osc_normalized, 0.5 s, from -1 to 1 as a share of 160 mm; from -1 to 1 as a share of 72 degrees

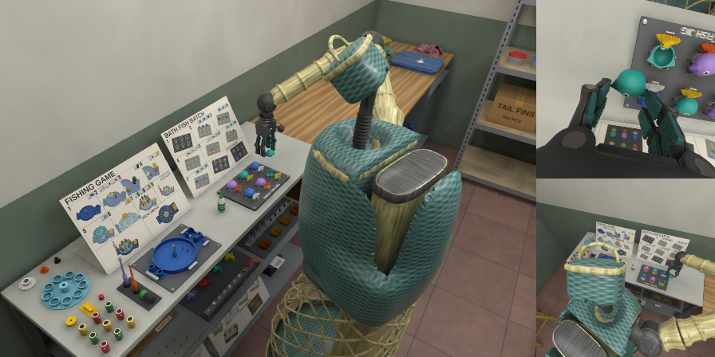R 628 -162 101, 0 0 -100, -14 99 0, 57. Camera -512 903 1137, 57 -55 -61, -67 -74 3

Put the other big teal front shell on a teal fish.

[-0.331, 0.258, -0.100, 0.002, -0.001, 0.075, 0.16]
